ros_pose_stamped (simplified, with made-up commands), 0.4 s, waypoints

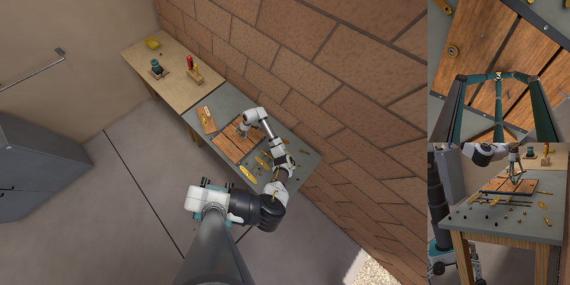R 558 -116 41, 0 0 -100, -82 57 0, 10, tips 0 -11 199, 9 6 199, -11 6 199. Base. Camera 34 5 1123, 35 8 -93, 21 -98 0
pose: {position: {x: 0.5584, y: -0.1157, z: 0.0406}, orientation: {x: 0.465, y: -0.885, z: 0.000, w: 0.001}}
gripper: {position: 0.0104}
thumb: {thumb_x: 0.0000, thumb_y: -0.0113, thumb_z: 0.1988}
index: {index_x: 0.0094, index_y: 0.0057, index_z: 0.1991}
middle: {middle_x: -0.0110, middle_y: 0.0059, middle_z: 0.1989}
base: {forward: 0.0000, left: 0.0000, turn_left: 0.000}

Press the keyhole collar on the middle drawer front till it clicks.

pose: {position: {x: 0.5577, y: -0.1149, z: 0.0274}, orientation: {x: 0.465, y: -0.885, z: -0.003, w: 0.000}}
gripper: {position: 0.0129}
thumb: {thumb_x: 0.0000, thumb_y: -0.0129, thumb_z: 0.1986}
index: {index_x: 0.0109, index_y: 0.0062, index_z: 0.1996}
middle: {middle_x: -0.0116, middle_y: 0.0061, middle_z: 0.1994}
base: {forward: 0.0002, left: 0.0000, turn_left: 0.000}
